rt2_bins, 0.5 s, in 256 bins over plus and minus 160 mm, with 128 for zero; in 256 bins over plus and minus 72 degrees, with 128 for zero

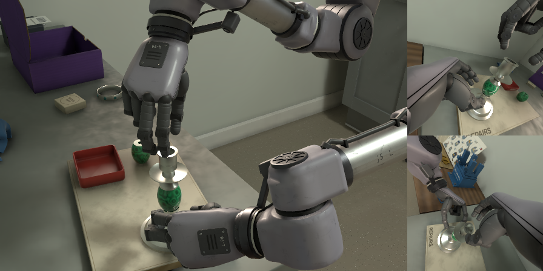R 586 -121 203, 0 0 -100, 79 62 0, 44, tips 15 17 124, 23 77 126, 5 76 125, -11 40 66, -27 38 60. L 594 -83 85, -19 -84 -50, -97 22 -2, 40, tips 15 -19 124, 23 -74 126, 5 -75 125, -11 -40 66, -27 -38 60. Base. Camera 870 392 562, -48 -71 -52, -83 56 0

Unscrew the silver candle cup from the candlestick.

0 129 128 103 128 128 128 151 128 128 128 128 127 128 128 128 128 128 128 128 128 128 128 123 104 106 128 128 128 183 128 124 128 128 133 128 128 133 128 128 128 129 128 128 128 128 128 128
